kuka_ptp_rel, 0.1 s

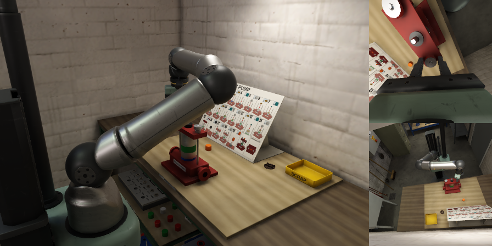R joints 26 61 98 104 -60 90 -164, 446 238 222, 0 0 -100, -90 44 0, 38. Torso joints 487. Base. Camera -92 -689 597, 48 80 -35, 85 -52 -1

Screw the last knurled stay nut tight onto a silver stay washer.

PTP_REL {A1 -0.01, A2 0.03, A3 -0.03, A4 -0.09, A5 -0.02, A6 0.03, A7 -0.41}
